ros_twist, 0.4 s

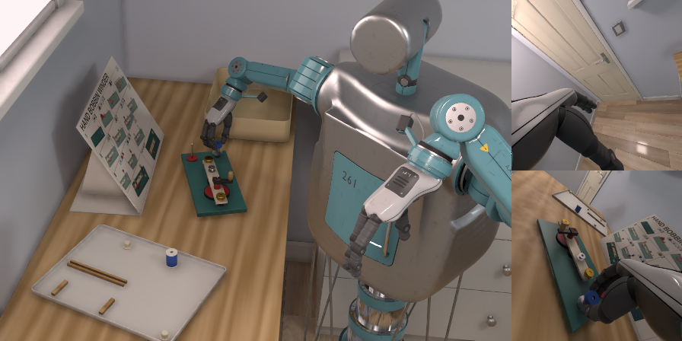R -15 -674 66, 1 0 -100, 100 6 1, 27, tips 15 26 125, 23 68 125, 6 68 126. L 425 266 504, 0 0 -100, -100 0 0, 96, tips 15 12 123, 21 -106 124, 4 -106 125. Base. Camera 1133 766 1188, -56 -62 -55, -76 65 5

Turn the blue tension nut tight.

right_twist: {linear: {x: -0.001, y: 0.001, z: -0.001}, angular: {x: 0.00, y: 0.01, z: 0.83}}
right_gripper: {position: 0.008}
right_thumb: {thumb_x: 0.001, thumb_y: 0.014, thumb_z: -0.004}
right_index: {index_x: 0.000, index_y: -0.004, index_z: -0.002}
right_middle: {middle_x: 0.000, middle_y: -0.007, middle_z: -0.005}
left_twist: {linear: {x: 0.000, y: 0.000, z: 0.000}, angular: {x: 0.00, y: 0.00, z: 0.00}}
left_gripper: {position: 0.096}
left_thumb: {thumb_x: 0.000, thumb_y: 0.000, thumb_z: 0.000}
left_index: {index_x: 0.000, index_y: 0.000, index_z: 0.000}
left_middle: {middle_x: 0.000, middle_y: 0.000, middle_z: 0.000}
cmd_vel: {linear: {x: 0.000, y: 0.000}, angular: {z: 0.000}}
